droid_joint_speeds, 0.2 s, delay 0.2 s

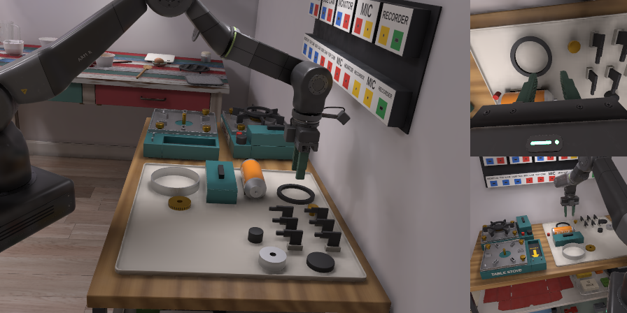R joints 49 62 46 0 70 11, 460 -564 95, 1 -1 -100, -87 -50 0, 40. Torso joints 439. Base. Camera -517 -817 532, 85 37 -39, 43 -90 10

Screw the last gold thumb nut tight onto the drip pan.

[0.11, 0.20, -0.23, 0.01, 0.01, -0.58, 0.64, 0.000, 0.000, 0.000, 0.00]
